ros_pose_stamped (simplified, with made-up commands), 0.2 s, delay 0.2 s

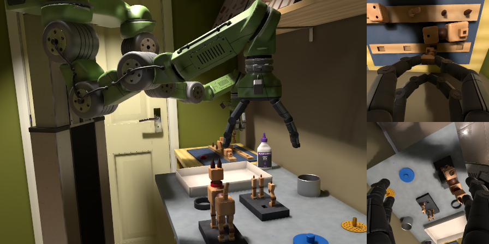R 597 -230 271, 0 0 -100, -99 -14 0, 126, tips 18 -74 147, 18 74 147, -18 74 147, -18 -74 147. L 347 685 124, 0 0 -100, -55 84 0, 17, tips 18 16 146, 18 -17 146, -18 -5 145, -18 5 145. Base. Camera 710 -972 436, -36 92 -16, 93 36 -5
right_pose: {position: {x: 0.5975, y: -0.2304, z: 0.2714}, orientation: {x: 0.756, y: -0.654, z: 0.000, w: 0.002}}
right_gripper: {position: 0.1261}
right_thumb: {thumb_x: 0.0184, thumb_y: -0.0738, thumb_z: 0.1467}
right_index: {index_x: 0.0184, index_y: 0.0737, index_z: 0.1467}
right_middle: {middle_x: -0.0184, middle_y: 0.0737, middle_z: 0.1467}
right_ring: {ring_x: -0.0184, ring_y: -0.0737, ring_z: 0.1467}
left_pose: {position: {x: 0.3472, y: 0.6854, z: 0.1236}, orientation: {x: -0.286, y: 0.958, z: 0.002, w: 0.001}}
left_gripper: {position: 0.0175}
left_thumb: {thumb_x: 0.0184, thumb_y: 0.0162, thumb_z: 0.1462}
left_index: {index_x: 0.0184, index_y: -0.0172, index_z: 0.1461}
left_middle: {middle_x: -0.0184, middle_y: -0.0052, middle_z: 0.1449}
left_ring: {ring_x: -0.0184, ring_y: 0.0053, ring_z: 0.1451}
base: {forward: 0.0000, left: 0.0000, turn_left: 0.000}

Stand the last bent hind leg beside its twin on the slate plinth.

right_pose: {position: {x: 0.5975, y: -0.2311, z: 0.2713}, orientation: {x: 0.756, y: -0.654, z: 0.000, w: 0.001}}
left_pose: {position: {x: 0.3732, y: 0.5980, z: 0.1574}, orientation: {x: -0.148, y: 0.989, z: 0.003, w: -0.001}}
left_gripper: {position: 0.0030}
left_thumb: {thumb_x: 0.0184, thumb_y: 0.0018, thumb_z: 0.1402}
left_index: {index_x: 0.0184, index_y: 0.0044, index_z: 0.1373}
left_middle: {middle_x: -0.0184, middle_y: 0.0123, middle_z: 0.1354}
left_ring: {ring_x: -0.0184, ring_y: -0.0123, ring_z: 0.1352}
base: {forward: 0.0001, left: -0.0001, turn_left: 0.000}
